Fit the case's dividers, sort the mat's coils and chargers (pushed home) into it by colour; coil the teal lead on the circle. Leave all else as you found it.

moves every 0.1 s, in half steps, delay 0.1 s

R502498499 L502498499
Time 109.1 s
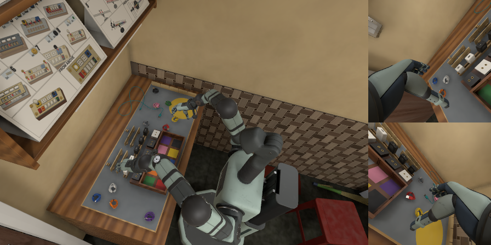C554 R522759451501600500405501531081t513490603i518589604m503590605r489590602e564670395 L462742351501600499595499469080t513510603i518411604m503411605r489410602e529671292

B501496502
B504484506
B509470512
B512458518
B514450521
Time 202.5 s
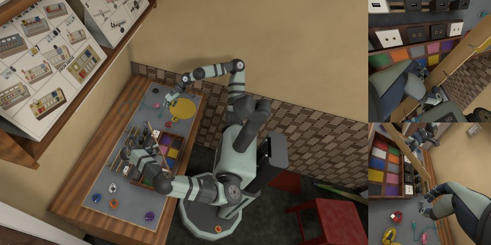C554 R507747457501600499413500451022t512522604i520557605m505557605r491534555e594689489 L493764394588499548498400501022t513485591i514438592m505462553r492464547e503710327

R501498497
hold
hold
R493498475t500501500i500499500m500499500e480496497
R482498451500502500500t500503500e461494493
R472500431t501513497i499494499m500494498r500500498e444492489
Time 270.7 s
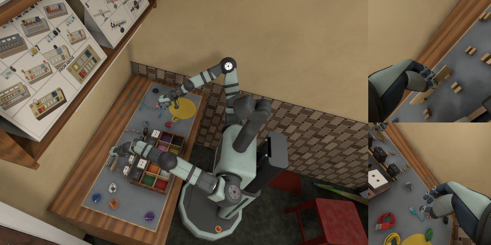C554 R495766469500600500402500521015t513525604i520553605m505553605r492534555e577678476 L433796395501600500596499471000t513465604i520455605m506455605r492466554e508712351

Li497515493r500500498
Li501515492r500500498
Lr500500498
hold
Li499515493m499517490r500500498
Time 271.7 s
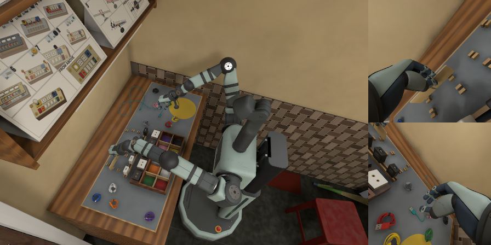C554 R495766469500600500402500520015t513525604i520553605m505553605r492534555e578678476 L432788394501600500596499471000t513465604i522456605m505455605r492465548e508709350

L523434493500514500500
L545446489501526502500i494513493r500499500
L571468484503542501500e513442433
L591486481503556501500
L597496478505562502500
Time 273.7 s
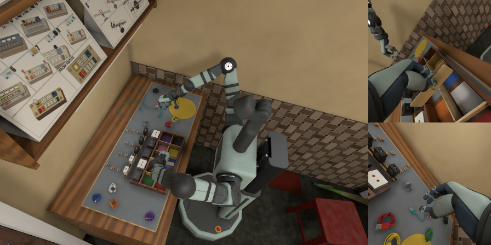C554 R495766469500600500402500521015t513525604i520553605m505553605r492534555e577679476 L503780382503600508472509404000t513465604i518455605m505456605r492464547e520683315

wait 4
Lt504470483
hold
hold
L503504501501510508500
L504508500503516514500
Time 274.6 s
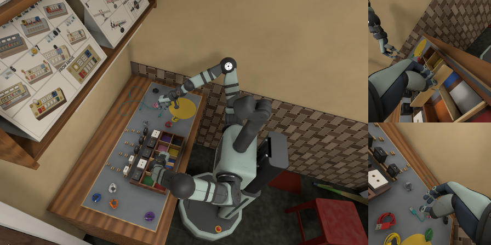C554 R495766469500600500402500521015t513525604i520553605m505553605r492534555e577679476 L503781382503600508471509405000t512465604i518455605m505456605r492464547e519684316

L504508500502510510500
L504508499
L503508497
L501508497
L504506499
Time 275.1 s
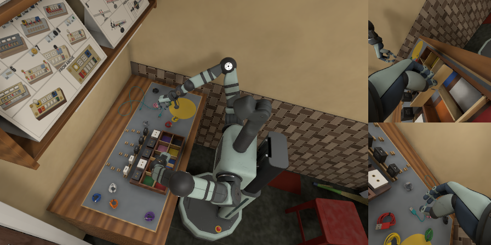C554 R495766469500600500402500521015t513525604i520553605m505553605r492534555e577679476 L503784382497600509465508407000t512465604i518455605m505456605r492464547e518684317

L506504498
hold
L502502499499502498500
L500504500498502494500
L499504498499500492500
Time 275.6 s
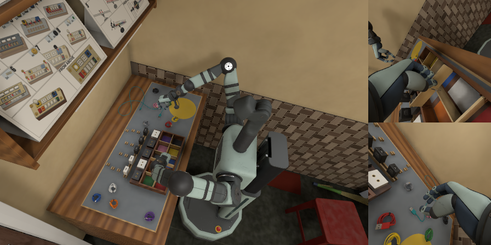C554 R495766469500600500402500521015t513525604i520553605m505553605r492534555e577679476 L504785382498600509464507407000t512465604i518455605m505456605r492464547e518685318

L497504499500498494500
L497504499499500496500
L500502500499500496500
L502500499499500498500
hold
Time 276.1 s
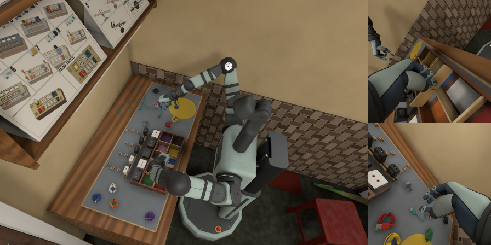C554 R495766469500600500402500521015t513525604i520553605m505553605r492534555e577679476 L503786382504600507465508407000t512465604i518455605m505456605r492464547e516687319

hold
L502508499
L502518499e487518499
L500526500
L502526499t503470483i498515493
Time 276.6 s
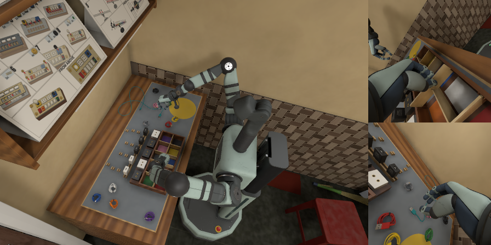C554 R495766469500600500402500521015t513525604i520553605m505553605r492534555e577679476 L503789382504600507465508407000t512465604i518455605m505456605r492464547e515689319

L502524499
L502518499
L502512499
L502506499
L502504499
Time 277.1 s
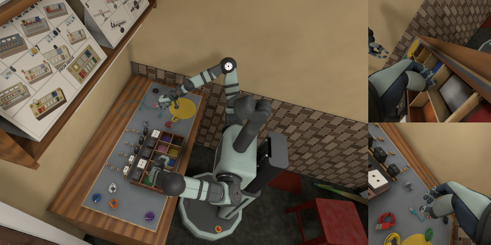C554 R495766469500600500402500520015t513525604i520553605m505553605r492534555e577678476 L503794382504600507465508407000t512465604i519455605m505456605r492464547e512693320

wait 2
Rt500499500i500502500m500499500
Rt500492502i499511502m500493495
Rt499479502i498523502m499484480
Rt500471500i496529499m500485467
Rt500472497i494525496m500491468
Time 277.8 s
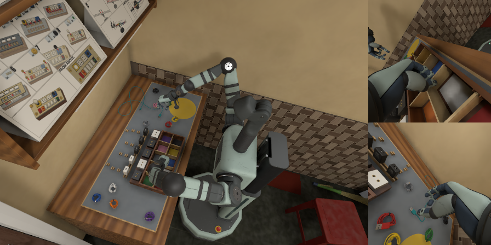C554 R495766469500600500402500521030t512513607i519570608m505541592r492534555e577679476 L503794382503600508465508407000t512465604i519455605m505456605r492464547e512693320

Rm501498479
Ri496506498
Rm500500496
Rm500501497
L502500499
hold
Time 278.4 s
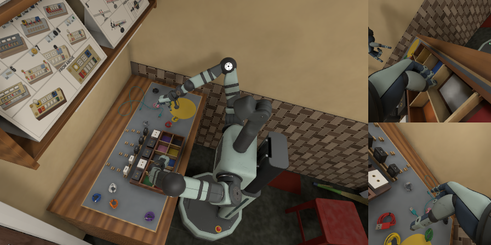C554 R495766469500600500402500521061t512490603i513589604m505537563r492534555e577679476 L503794382503600507465508407000t512465604i519455605m505456605r492464547e512693320

L502500499
hold
Lt502471484m498517489
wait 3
R504502500500504500500t500503501i500498501 Lt502472485m498516490
R520514501500520500500t500508501i500491501 Lt500486494i499507497m499508496
R538528505500538500500t500511501i500488501 Lt500501500i500499500m501500500
R552538506500550500500t500512500i500487500 Lm500499500
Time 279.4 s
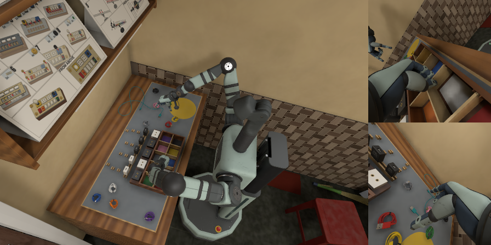C554 R497767469500600500404500527056t512492604i513586605m505537563r492534555e577678475 L503794382504600507465508407000t512465604i519455605m505456605r492464547e512692320

R558544506500558500500t500511500i500490500 Li500499500m500499500
R560546505499560498500t500511500i500490500 Lt500500499i500499500
R556544507499558498500t500512500i500489500 Lt500501500i500498500m500499500
R550538507500550500500t500512500i500489500 Lt500505500i500494500m500494500r500500501
R540530504500540500500t500509500i500495500 L502494499t500508500i500493500m500491499r500501504
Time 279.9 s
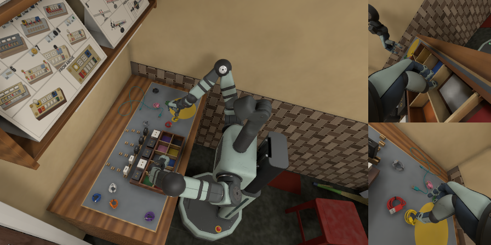C554 R511779472501600500430501572029t513510604i513567605m505537563r492534555e567676466 L503794382504600507465508407002t512468604i519452605m506454606r492464547e512693320

R529520504498528501500t500501500i500496500 L502476499t500506500i501495500m499493499r500501504
R522514502500520500500t500502500i500497500 L502456499i501498500m499497500r500501505
R515508501500512500500t500502500i500496500 L500436496500496500500i501501500r500501504
R508504499500506500500t501514497i501486497m500500498r500500499 L495428487500490500500m500501500r500501504
Rt500502500i500499500m501500500r500500501 L478438465498474501500m500501500
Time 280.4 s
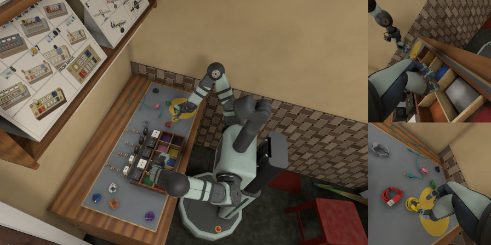C554 R519784473501600500450501587018t513518605i513559605m505537562r492534555e560677461 L503785382503600507466508406015t512474604i520446605m505446605r492465553e516687317

Rm500500501 L464454445497456499500
Rm500500501r500500501 L457470437497446499500
Ri500503501 L456482433497442499500
L456486435497442499500
Rt500499500 L457486437497442499500
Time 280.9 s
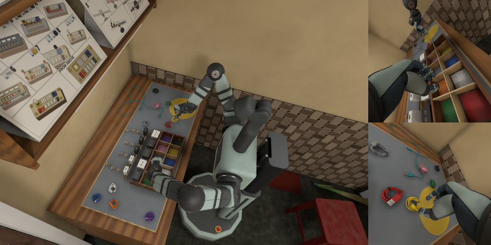C554 R519785473501600500451501587015t512520605i513558605m505537562r492534556e559677460 L493774368501600506506506400015t512475604i520447605m505447605r492466555e527679303

L458488439497442499500
L458488439497440499500
L458488439496440500500
L458486439496442500500
L458486439497442499500
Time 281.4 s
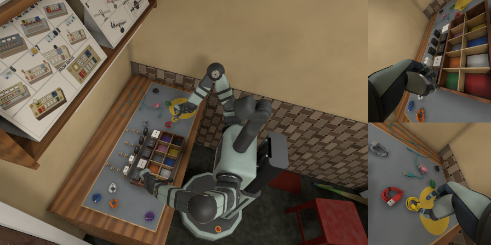C554 R519785473501600500451501587016t512520604i513559606m505537562r492534556e559677460 L481771351500600504559503419015t512475604i520447605m505447605r492466555e536676296

L457488437497442499500
L454486436497442499500
L455486438497442499500
L462488446497452499500
L471490457497464499500
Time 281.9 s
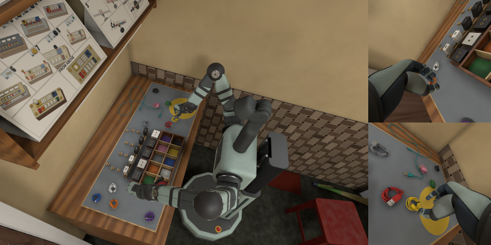C554 R519785473501600500451500587016t512520604i513559606m505537562r492534556e559677460 L469768333500600502593500463015t512475604i520447605m505447605r492466555e540673298

L484494476498480501500
L497498493498494501500
hold
L503498501
hold
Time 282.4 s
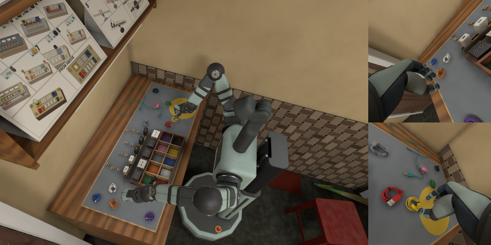C554 R519785473501600500451500587016t512520604i513559606m505537562r492534556e559677460 L465766327501600500598499479015t512475604i520447605m505447605r492466555e539672301

hold
R503500501 L503500501
R503500503 L503500503
hold
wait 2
R499522496500502500500
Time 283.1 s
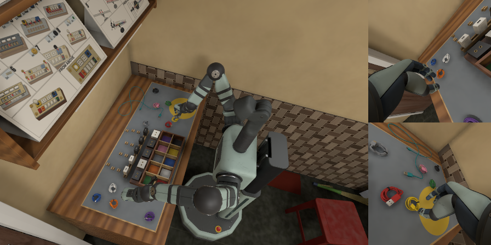C554 R519785473501600500451501587016t512520604i513559606m505537562r492534556e559677461 L465767328501600500598499479015t512475604i520447605m505447605r492466555e539672301

R497546493
R497554493503502501500
R499550492
R500544496 L502498499
R502536499e471536507
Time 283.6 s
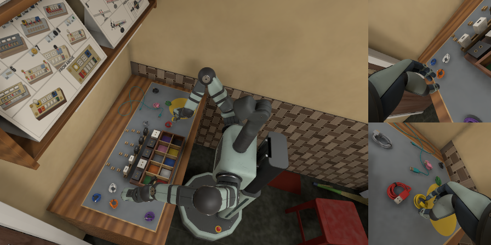C554 R518795472500600501453499588016t512520604i513559606m505537562r492534556e548685458 L465767328501600500598499479015t512475604i520447605m505447605r492466555e539672301

R504520500
hold
R502500499
hold
Rt500502500i499497500
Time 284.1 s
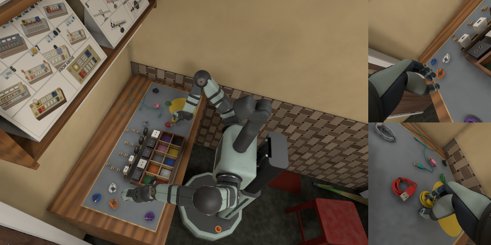C554 R518800472500600501453499588016t512520604i513559606m505537562r492534556e544689459 L465767327501600500598499479015t512475604i520447605m505447605r492466555e539672301

Rt500505500i499494500
Ri500493500
Rt500505500i501492500
Rt500504500i501492499
Rt500502499i501494498
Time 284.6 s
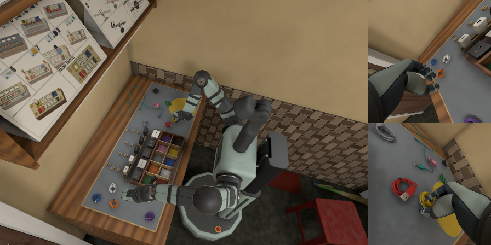C554 R518800472500600501453499588009t512524605i513554606m505537562r492534556e544689459 L465767327501600500598499479015t512475604i520447605m505447605r492466555e539672301

Rt501506498i502492497m500500499r500500499
Rt501511497i502489496m500500497r500500497
Rt501509498i501492498
Rt501506499i500495499m500500497
Rm500500497r500500498
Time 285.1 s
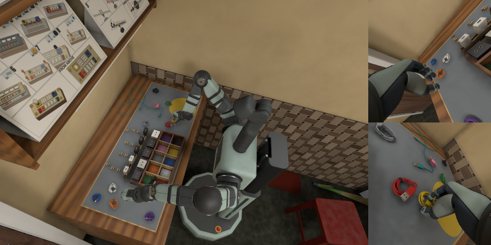C554 R518800472500600501453499588007t512524604i513551605m505537560r492534553e544689459 L465767327501600500598499479015t512475604i520447605m505447605r492466555e539672301

Rr500500498
Rm500500498
hold
Rr500501499
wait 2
Re504508516
Re507514529
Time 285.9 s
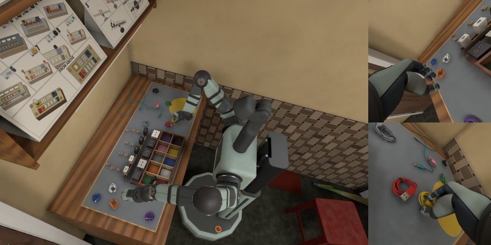C554 R518800472500600501453499588008t512524604i513552606m505537557r492535550e544689459 L465767327501600500598499479015t512475604i520447605m505447605r492466555e539672301

R503498501e510516533
R503478501e521496522
R502452499e535468508
R502430482e538450488
R502424461
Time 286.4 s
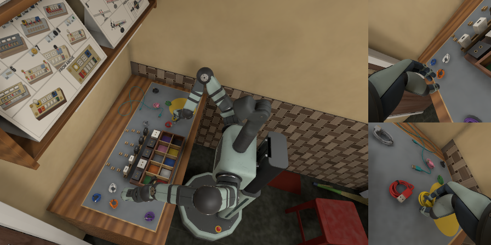C554 R518796472500600501453499588008t512524605i513552606m505537557r492535550e550688465 L465767328501600500598499479015t512475604i520447605m505447605r492466555e539672301

R501446425
R499478389499500498500
R498496370t502506498
R500500365497500499500t502507498i501494498m500500499r500501499
R503500366t501508498i501492498e478504397
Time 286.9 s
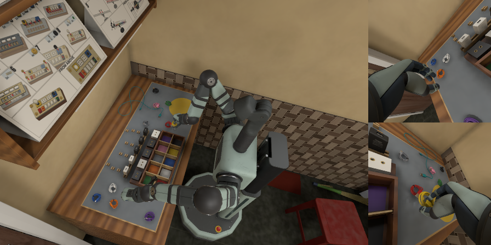C554 R518784449500600501453499588008t513524604i513552606m505537557r492535550e549678444 L465767327501600500598499479015t512475604i520447605m505447605r492466555e539672301

R503500371t501509498m500500498r500501498e480514413
R501500384497500499500t501510497i502490497m500500498e484516425
R501500401t501511497i502489496m500500498r500500498e492512433
R503502422m500501498e497512446
R501500442t501510497i501491497e492516467
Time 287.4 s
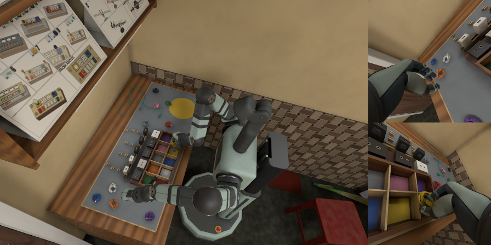C554 R517784416500600500453500588007t513525604i513551606m505537554r492536548e544680419 L465767327501600500598499479015t512475604i520447605m505447605r492466555e539672301

R500502461t500506498i500495498e486518486
R500508478498498501500t500505499i500496499m500500501r500500501e485518493
R502508489m500499502e485516499
R501506497r500500502e485514506
Rm500499502e489510506
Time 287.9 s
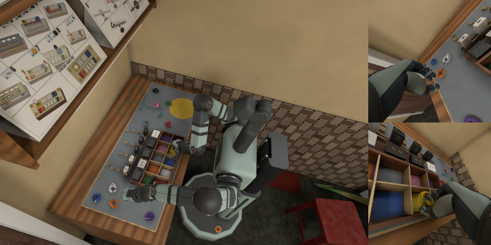C554 R517786405500600500452500588008t513525604i513552606m506538554r492536548e542685414 L465767327501600500598499479015t512475604i520447605m505447605r492466555e539672301

R503500501
hold
hold
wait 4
R503500503
hold
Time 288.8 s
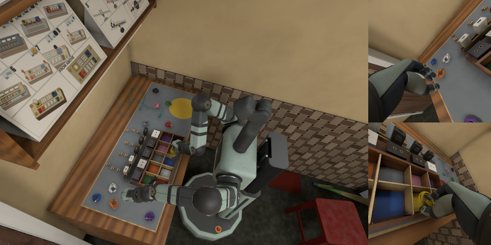C554 R517786405500600500452500588007t513525604i513552606m506537556r492536549e540686415 L465767327501600500598499479015t512475604i520447605m505447605r492466555e539672301

hold
R500510504502502499500
R496524506504502500500e480528493
R495530508e476534494
R497528510e481526496
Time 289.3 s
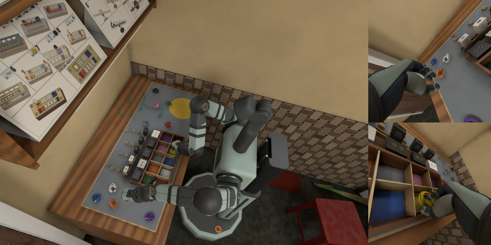C554 R517790406500600502453499588007t513525604i513552606m506537556r492536549e538689414 L465767327501600500598499479015t512475604i520447605m505447605r492466555e539672301

R499526509
R499526509
R500524506
R501522504
R501512502
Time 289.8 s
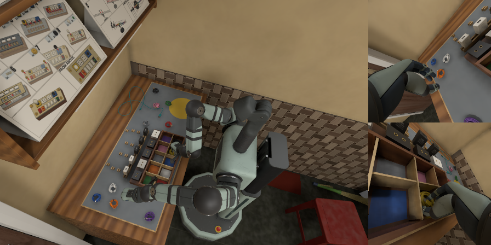C554 R516797408500600502453499588007t513525604i513552606m506537556r492536549e534695413 L465767327501600500598499479015t512475604i520447605m505447605r492466555e539672301

R503504501
hold
hold
Li500499500
Lt501504501i500494502m500503498
Lt500514502i498483503m499512488
